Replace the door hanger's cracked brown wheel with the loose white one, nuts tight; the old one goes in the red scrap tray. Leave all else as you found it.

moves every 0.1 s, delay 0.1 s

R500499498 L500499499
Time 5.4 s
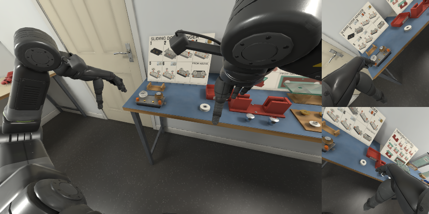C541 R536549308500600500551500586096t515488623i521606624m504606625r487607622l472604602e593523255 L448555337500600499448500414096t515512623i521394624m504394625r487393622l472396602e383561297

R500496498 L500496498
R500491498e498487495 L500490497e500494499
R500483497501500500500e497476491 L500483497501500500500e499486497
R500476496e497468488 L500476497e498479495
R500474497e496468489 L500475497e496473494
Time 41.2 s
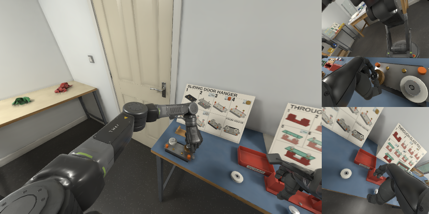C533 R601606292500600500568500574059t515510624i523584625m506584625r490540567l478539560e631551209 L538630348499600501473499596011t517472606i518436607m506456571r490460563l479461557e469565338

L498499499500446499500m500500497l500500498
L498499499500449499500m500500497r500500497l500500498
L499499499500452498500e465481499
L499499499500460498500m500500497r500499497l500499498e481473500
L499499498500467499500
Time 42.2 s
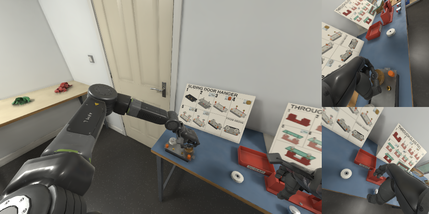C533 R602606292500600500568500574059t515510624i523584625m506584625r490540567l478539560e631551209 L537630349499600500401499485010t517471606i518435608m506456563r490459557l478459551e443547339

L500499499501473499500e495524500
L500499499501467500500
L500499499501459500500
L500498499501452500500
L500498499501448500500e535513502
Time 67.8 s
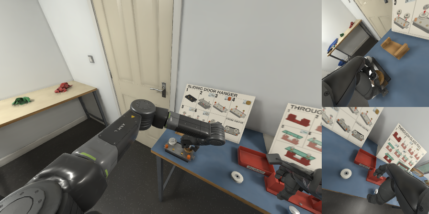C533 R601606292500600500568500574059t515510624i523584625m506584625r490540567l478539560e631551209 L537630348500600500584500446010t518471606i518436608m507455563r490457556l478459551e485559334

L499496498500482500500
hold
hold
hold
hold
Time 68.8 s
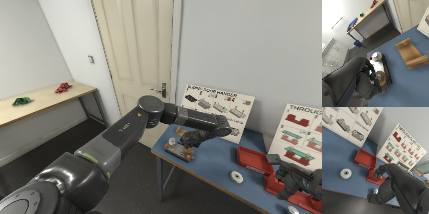C533 R601607292500600500568500574059t515510624i523584625m506584625r490540567l478539560e631551209 L537625348500600500595500469010t518470606i517436608m507455563r490457556l478459551e487555333

R497499501 L486465504l501500501
R490499507 L472471510500502500500m500500502e478457502
R480498516 L458480517500505500500e466455503
R468499526 L449488520500507500500t499498498r500500501e456472507
R459500534 L446495520499507500500t499497498i501505497e449488509
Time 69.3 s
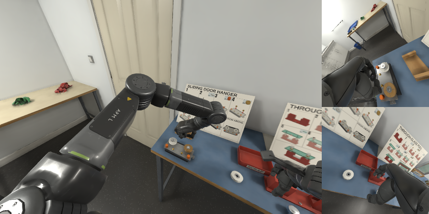C533 R598606296500600500568500574059t515510624i523584625m506584625r490540567l478539560e629551215 L526610352500600501594500466011t518472607i518436608m507455565r490458557l478459552e478535334

R455500538 L446498520499508501500t499496498i501506497m500500499r500499499l500500499e449491506
R455500538 L447497520500508501500t500496498i501507497m500500498e448497504
R456500537 L449496518500508500500t500495498i501508497
R456500536 L449496518500508500500t500494497i501508496
R456500536 L449496518500508500500l500499500
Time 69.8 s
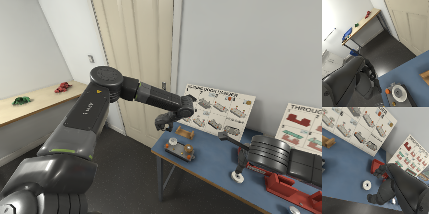C533 R576607314500600500568500574059t515510624i523584625m506584625r490540567l478539560e619551243 L500608362500600500588500453010t517471606i518436608m507455563r490457556l478459551e451531336

R456500537 L448496519500508501500
R457500537 L449496519501508501500
R457500537 L450496518501508500500
R457501537 L453496516500508500500e452517484
R459503535 L458497515500507501500e457521484
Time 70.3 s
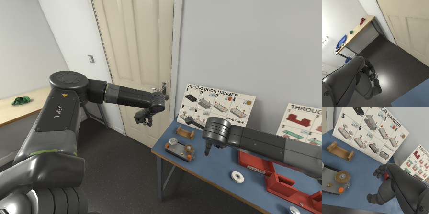C533 R554607334500600499568501574059t515510624i523584625m506584625r490540567l478539560e599552266 L473607373500600500580500441010t517471606i518436608m507455563r490457556l478458551e424534331

R465513529e459520522 L467497511500507501500e467518485
R474524522e467529515 L477497508501507500500e476510487
R487532511e480528507 L489497503501505500500t500496498i501507497
R497532504e490521502 Lt500499499i501505498r499500499
R501529499e495523499 Lt500500499i501504498r499500500
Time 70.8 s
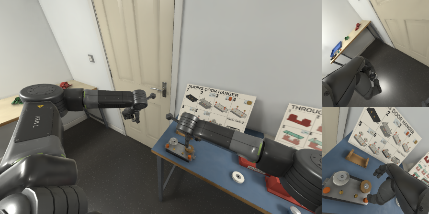C533 R538616347500600499568501574060t515510624i523584625m506584625r490540567l478539560e581561276 L458606378500600500573499431010t517471606i518436608m507455563r490457556l478458551e409540324

R501525498e497524497 L501499499m500500501l501501501
R500518498e496519498 Lr500501501
R500512499 Lm500500502r500501501
R500506499
hold
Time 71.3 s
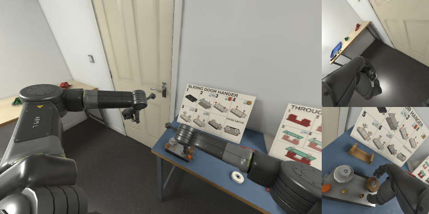C533 R537628348500600500568500574060t515510624i523584625m506584625r490540567l478539560e579571275 L458606378500600500572500431011t517472606i518436608m507455564r490458557l478459552e409541324

hold
hold
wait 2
R501498498 L502498498
R502498498
hold
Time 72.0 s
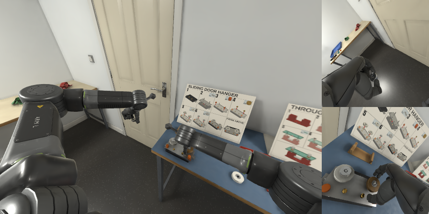C533 R538629348500600500568500574060t515510624i523584625m506584625r490540567l478539560e580571275 L458606378500600500573500431011t517472606i518436608m507455565r490458557l478459552e409540324

L500498498
L500498498
Rt500503500i500497500m500497500
Rt500506500i500495500m500495500
hold
Rt500505500i500495500m500495500
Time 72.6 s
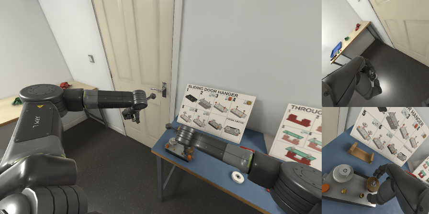C533 R538629348500600500568500574055t515512624i523582625m506582625r490540567l478539560e580571275 L458606378500600500573500431011t517472606i518436608m507455565r490458557l478459552e409540324

Rt500504500i500495500m500495500
Rt500504500i500495500m500495500
Rt500504500i500495500m500495500
Rt500499500i500501500m500495500
Rt500502500i500499500m500499500r500500499l500500499
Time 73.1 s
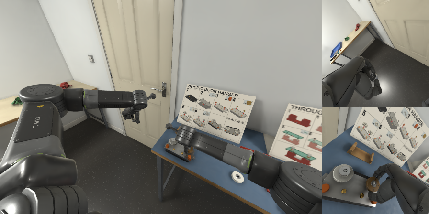C533 R538629348500600500568500574044t515517624i524576626m506575625r490540567l478539560e580571275 L458606378500600500572500431011t517472606i518436608m507455565r490458557l478459552e409540324

Rt500508499i500496499m500498499r500500498l500500498
Rt501515498i499493499m500496498r500500497l501500497
Rt501515497i499493499m500494498r500500497
R500498499t501515497i499492499m500493498r500500497l501501497
R500494499r500500497
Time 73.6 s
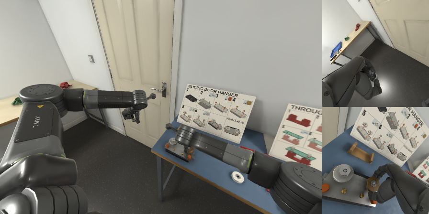C533 R538629348500600500568500574041t515518624i523575625m506574625r490540564l479539557e580571275 L458606378500600500572500431011t517472606i518436608m507455565r490458557l478459552e409540324

R500489499i499491499r500500497l501500498
R500484498r500500497l500500498
R500479498
R501473499r500501497l500500498
R503469499
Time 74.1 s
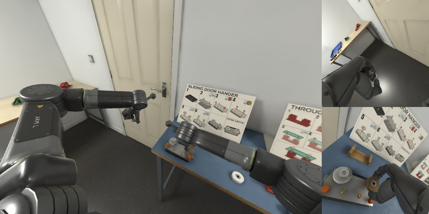C533 R538623347500600500568500574041t515519624i523575626m506574625r490540560l479540554e580568275 L458606378500600500572500431011t517472606i518436608m507455565r490458557l478459552e409540324

R511466497500501500500r500501498l500501498
R520468495500503500500
R535478492500505500500r499501499e522493490
R546489490500507500500
R555497489499509500500r499501499l500501499
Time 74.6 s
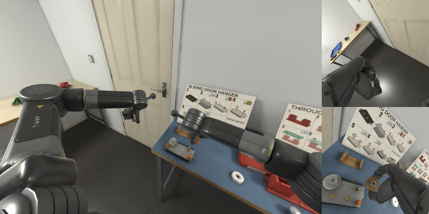C533 R546609346500600500570500571041t515518624i523575626m506574625r490541557l478541552e587560273 L459606378500600500572500431011t517472606i518436608m507455565r490458557l478459552e409540324

R557499489500509500500
R558500489500509500500
R558501488500508500500
R557501488500508500500
R558500488500509500500
